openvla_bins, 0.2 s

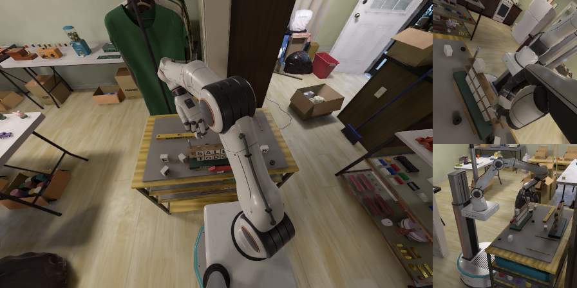R -89 -68 735, 0 63 78, 63 60 -49, 21, tips 21 46 176, 33 89 178, 9 88 177, -14 60 80, -31 59 72. Base. Head -6 53. Camera 798, 0 -60 -80

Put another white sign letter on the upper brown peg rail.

146 134 124 129 147 151 12 128 128 128 128 128 128 128 128 128 128 128 128 128 128 128 128 128 128 128 128
